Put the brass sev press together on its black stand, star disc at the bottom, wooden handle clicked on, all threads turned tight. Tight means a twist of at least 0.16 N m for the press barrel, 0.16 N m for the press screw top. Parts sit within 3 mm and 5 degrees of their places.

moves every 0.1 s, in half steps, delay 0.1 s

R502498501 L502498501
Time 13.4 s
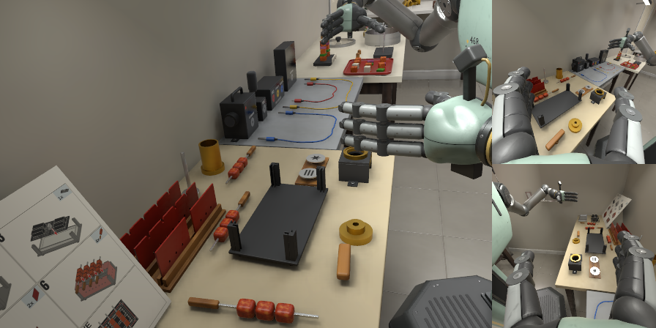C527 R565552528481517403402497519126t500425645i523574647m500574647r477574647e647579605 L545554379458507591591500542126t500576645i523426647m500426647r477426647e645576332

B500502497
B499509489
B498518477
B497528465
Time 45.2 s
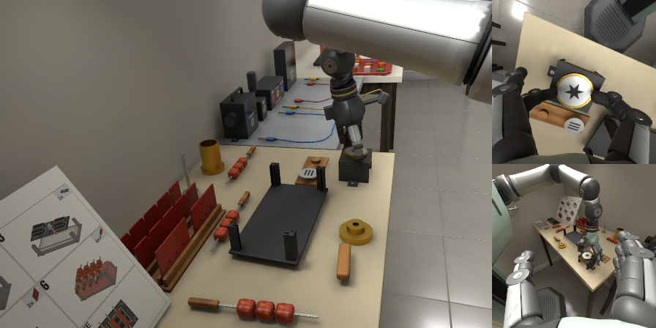C527 R615552490418517446445497583126t500425645i523574647m500574647r477574647e726579485 L553613471518598502494503400048t500534629i523422645m500468631r477421645e516519404

L499494497t500509508i500490495m500494506r500490495
L499486497t500509509i500484491m500494508r500484491
L499476497t500504506i500481489m500496506r500484490
L500468496t500499502i500485490r500487491
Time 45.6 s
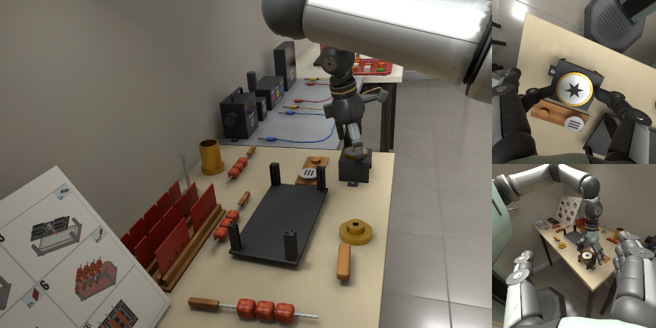C527 R615552490418517446445497583126t500425645i523574647m500574647r477574647e726579485 L553611471518598502494503400062t500542636i523412640m500462637r477411639e516518403

L502470496t500497500i500490492r500490492
L501480498t500497499i500495495
Li500496496r500495496
L499496497t500499499i500498498
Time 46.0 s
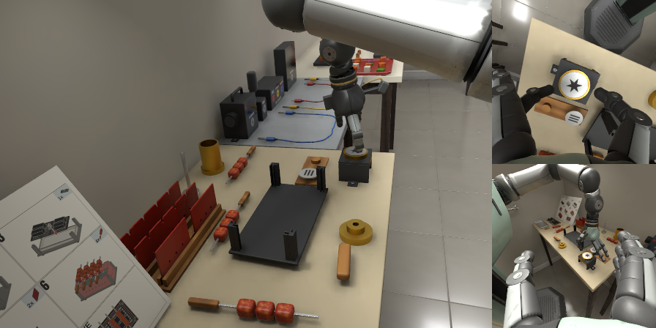C527 R615552490418517446445497583126t500425645i523574647m500574647r477574647e726579485 L553606471518598502494503400061t500540638i523402634m500462639r477400631e516515402

Li500495496
hold
Li500496496
Lt500505504m500495503
Lt500517508i500498498m500484507
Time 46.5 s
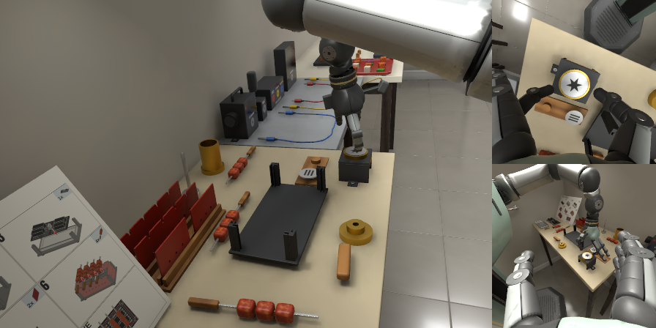C527 R615552490418517446445497583126t500425645i523574647m500574647r477574647e726579485 L553606471518598502494503400060t500539637i523400631m500462639r477398629e516515402

Lt500526509i500496496m500472508
Lt500528506i500496496m500472505
Lm500479501
Lt500511500i500496496
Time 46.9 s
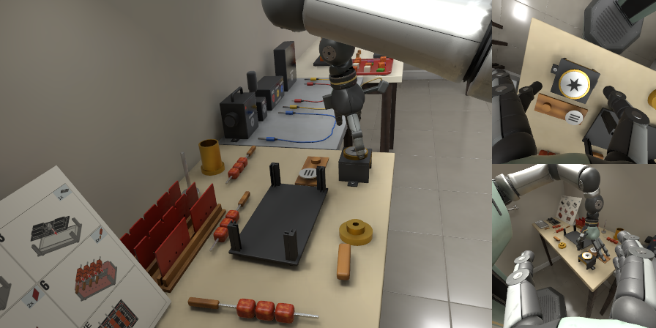C527 R615552490418517446445497583126t500425645i523574647m500574647r477574647e726579485 L553606471518598502494503400108t500562646i523401633m500436647r477398629e516515402

Lt500507499i500496496
Li500494494
hold
L501498498502502501500t500499499i500495496m500502500
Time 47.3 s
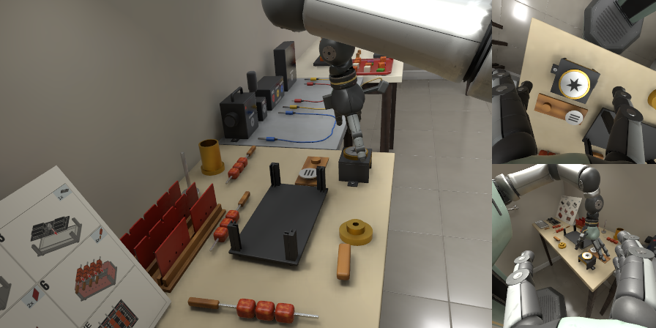C527 R615552490418517446445497583126t500425645i523574647m500574647r477574647e726579485 L553606471518598502494503400126t500574646i523402633m500426646r477398629e516515402

L499492497504508502500t500495500m500506500
L496484498504516504500t500491500m500509500
L487478500506532505500t500490500m500510500e511472501
L473476504509548509500t500490500m500510500e513464497
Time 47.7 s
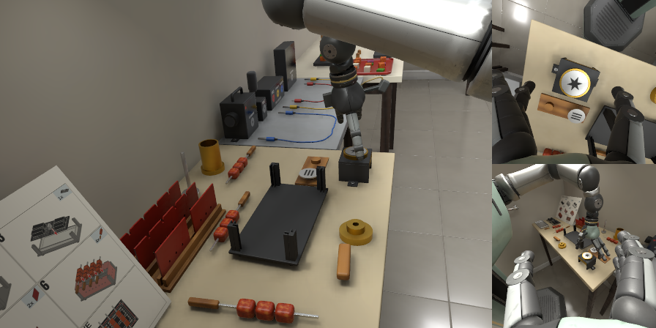C527 R615552490418517446445497583126t500425645i523574647m500574647r477574647e726579485 L553605471516599503488505401121t500571645i523398630m500432647r477398629e516513402

L447478511513566513500t500492500m500510500e513462496
L429484516515582519500t500493500m500511500e517462497
L411486520514594521500t500494499m500511500e520462501
L402488522511602523500t500494499m500511500e522466505
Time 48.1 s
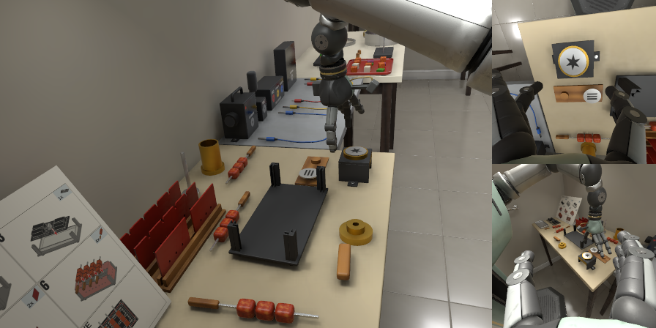C527 R615552490418517446445497583126t500425645i523574647m500574647r477574647e726579485 L542601474508600506444509418099t500560646i523397629m500444647r477398629e519505401

L395488526509606527500t500493499m500504500e524470510
L398490525506606528500t500493500m500504500e527474514
L398490525502606528500t500492500m500504500e529478517
L396490524498606530500m500501500
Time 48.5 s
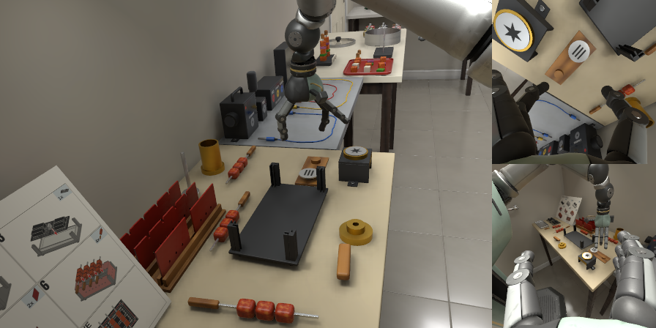C527 R615552490418517446445497583126t500425645i523574647m500574647r477574647e726579485 L521598480495599510402497480083t500553645i523397629m500452647r477398629e524498402

L401490524495600531500t500499500i500501501m500506500r500501501
L403490523493598532500t500502500i500501500m500501500r500499500e502518519
L403490523488598532500t500499500m500502500e487540516
L403492523486598533500t500496500e485548517
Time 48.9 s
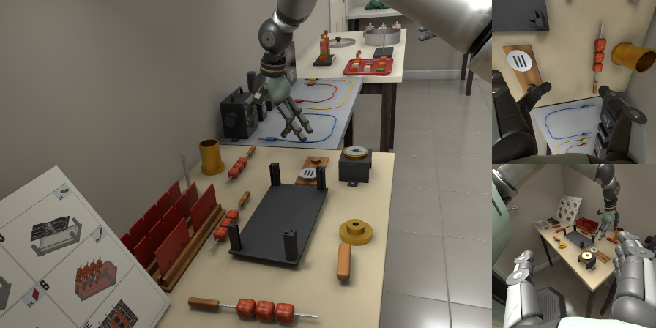C527 R615552490418517446445497583126t500425645i523574647m500574647r477574647e726579485 L498596486482597515419477553075t500550645i523398629m500457647r477398629e528498406

L403492523483596534500t500498500i500498498m500503500e490548520
L403490523479596537500m500500499e493550523
L413498521478590536500t500498500m500499500e496554525
L421508518476586535500t500497500m500503500r500500499e498558526
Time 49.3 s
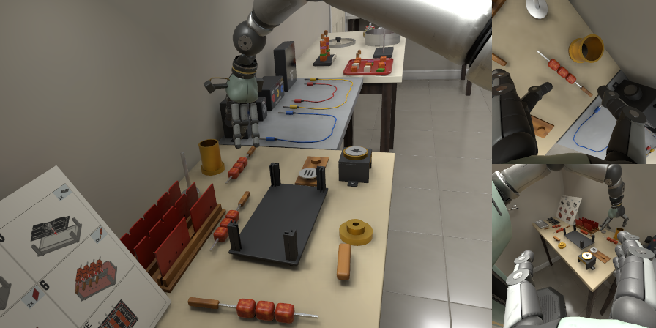C527 R615552490418517446445497583126t500425645i523574647m500574647r477574647e726579485 L477594492470593519480475595072t500548645i523402633m500458647r477398630e525507409

L439518514478574531500i500497498m500499500r500499499e498554521
L458524508480558526500r500498498e499544515
L476526503486542520500i500496496r500497498e497534510
L488520501491526513500r500497497e497526505
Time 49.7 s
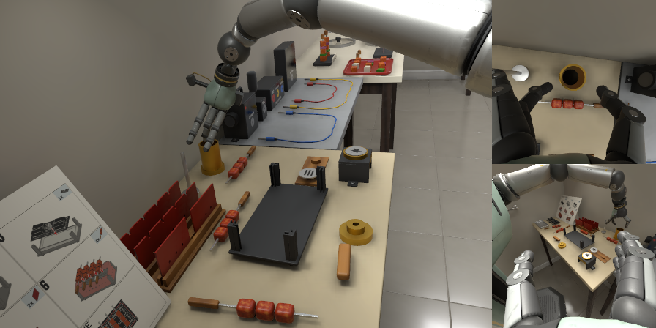C527 R615552490418517446445497583126t500425645i523574647m500574647r477574647e726580485 L463598496460589522536493593070t500546645i523400632m500458647r477400631e525517413

L495510497496514507500i500498498r500498498
Lr500499499
L500498496
hold
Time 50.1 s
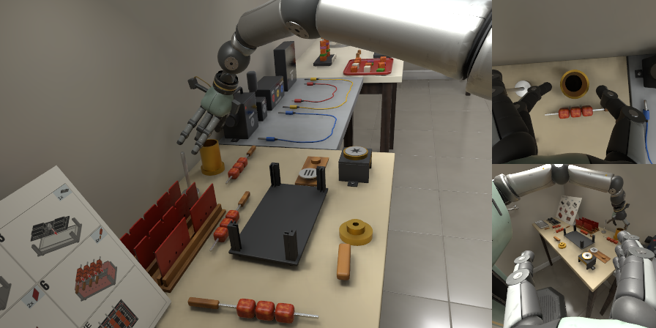C527 R615552490418517446445497583126t500425645i523574647m500574647r477574647e726580485 L461601496458588523549500587071t500545645i523397629m500457646r477397629e524520413

hold
L502506496
L502514496
L498528499e500536509
L495538502e504552518
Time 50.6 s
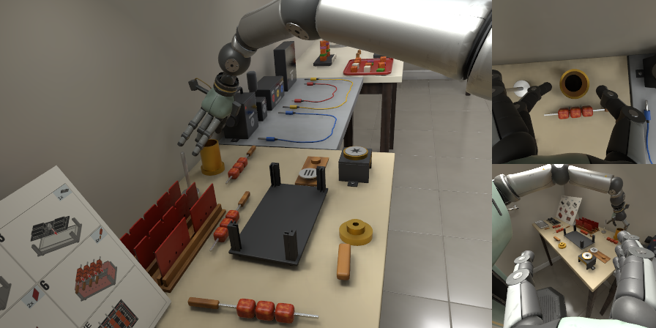C527 R615552490418517446445497583126t500425645i523574647m500574647r477574647e726579485 L461602496458588523548500588071t500545645i523397629m500457646r477397629e524521413

L493540501e507548517
L495528502e507534513
L498514499e506526510
hold
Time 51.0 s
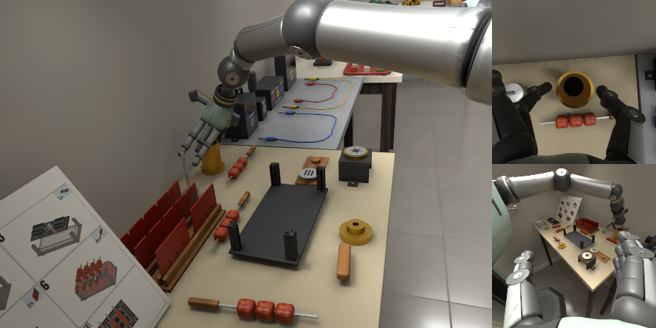C527 R615552490418517446445497583126t500425645i523574647m500574647r477574647e726579485 L459610497458588523548500588071t500545645i523397629m500457646r477397629e524529415

hold
hold
L500498496
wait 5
L501498494
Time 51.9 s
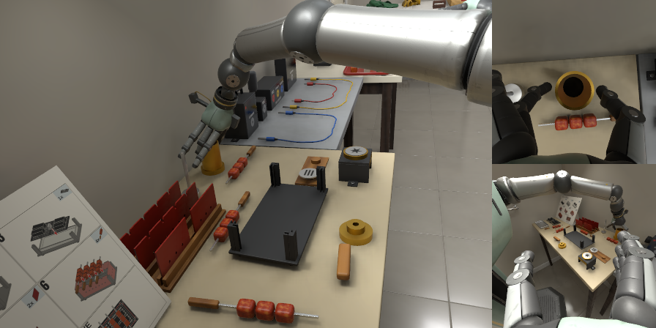C527 R615552490418517446445497583126t500425645i523574647m500574647r477574647e726579485 L459611497458588523548500588071t500545645i523397629m500457646r477397629e524530415

hold
hold
L503498495m500501500
Lt500496500m500504500
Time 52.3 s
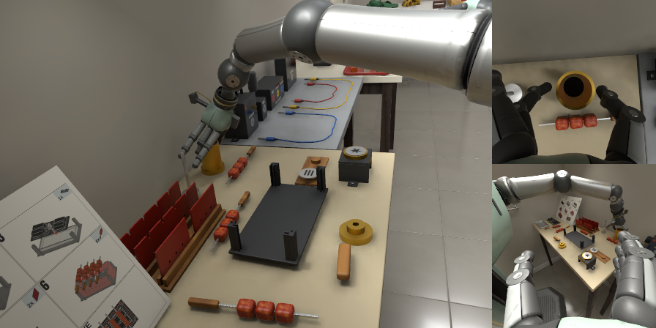C527 R615552490418517446445497583126t500425645i523574647m500574647r477574647e726579485 L459611497458588523548500588071t500545645i523397629m500457646r477397629e524530415

Lt500493500m500508500
Lt500490500m500510500
Lt500488500m500512500
Lt500488500m500511500
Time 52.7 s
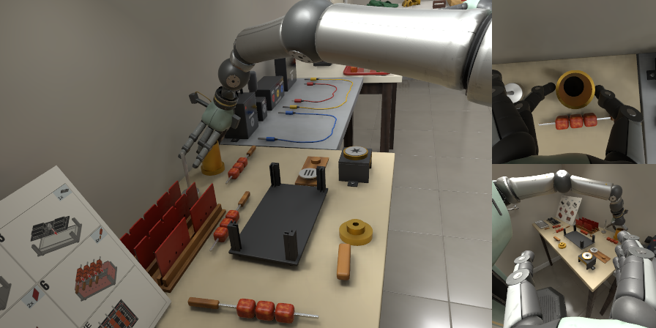C527 R615552490418517446445497583126t500425645i523574647m500574647r477574647e726579485 L460611497458588523548500588057t500539645i523397629m500464646r477397629e523530415

Lt500499500m500501500
Lt500495499i500503503m500510498r500503503
Lt500489497i500506505m500520495r500506505
L502496496t500485496m500525493r500506505
L502488496500502500500t500485496i500506505m500523493r500506505
